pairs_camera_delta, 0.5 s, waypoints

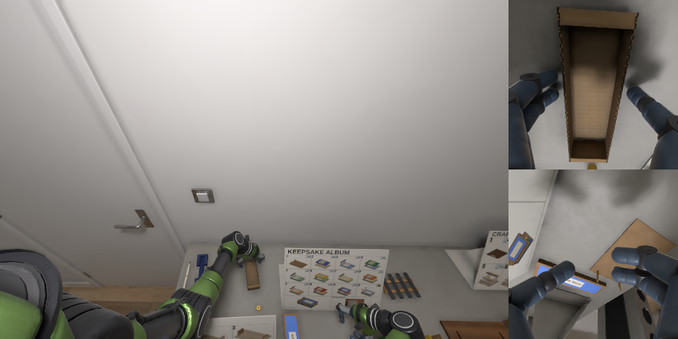R 344 592 737, -24 77 59, 57 60 -56, 36, tips 0 -27 130, 12 26 130, -12 26 131. L -19 468 999, 0 74 67, 99 -8 8, 77, tips 0 47 145, 12 -47 147, -12 -47 147. Base. Camera 1043, 0 -74 -67

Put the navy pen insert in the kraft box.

R: position x=+0 y=+0 z=+0 grip=+1 thumb thumb_x=+0 thumb_y=+0 thumb_z=+0 index index_x=+0 index_y=+0 index_z=+0 middle middle_x=+0 middle_y=+0 middle_z=+0 | L: position x=-1 y=-35 z=-34 grip=+1 thumb thumb_x=+0 thumb_y=+0 thumb_z=+0 index index_x=+0 index_y=+0 index_z=+0 middle middle_x=+0 middle_y=+0 middle_z=+0 | base forward=+0 left=+0 turn_left=+0.0
